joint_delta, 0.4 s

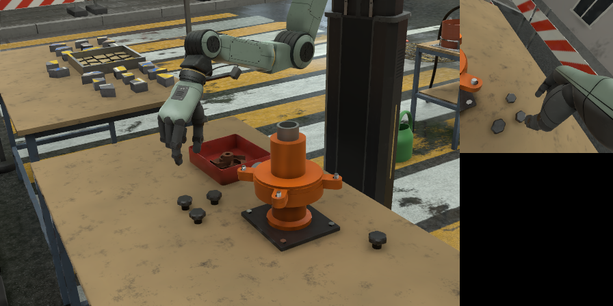R joints 5 23 87 10 -74 -15, 721 -1 936, 0 0 -100, 98 18 0, 33, tips 19 20 149, 19 93 150, 8 53 90, -13 48 79. Torso joints 734. Base. Camera 1483 853 1440, -66 -62 -41, -67 74 -5

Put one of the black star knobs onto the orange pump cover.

R524506403508591470495t500501499i501498500m499500500r500501500 B500500500
